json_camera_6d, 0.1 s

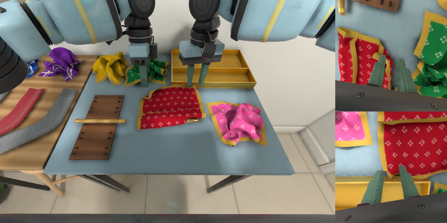R 91 -98 457, -1 70 71, -98 14 -15, 30. L -73 -99 460, 1 79 61, 0 -61 79, 20. Base. Head 0 54. Camera 365, 0 -58 -81
{"right": {"position": [0.091, -0.098, 0.457], "rotation": [0.205, 0.697, -0.687, -0.979, 0.142, -0.148], "gripper": 0.030}, "left": {"position": [-0.073, -0.099, 0.460], "rotation": [-1.000, 0.011, 0.006, -0.001, -0.613, 0.790], "gripper": 0.020}, "base": [0.000, 0.000, 0.000], "head": [0.002, 0.950]}

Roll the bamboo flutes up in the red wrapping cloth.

{"right": {"position": [0.092, -0.103, 0.446], "rotation": [0.312, 0.671, -0.673, -0.950, 0.216, -0.226], "gripper": 0.030}, "left": {"position": [-0.072, -0.106, 0.451], "rotation": [-1.000, 0.004, 0.011, 0.007, -0.574, 0.819], "gripper": 0.020}, "base": [0.000, 0.000, 0.000], "head": [0.001, 0.950]}
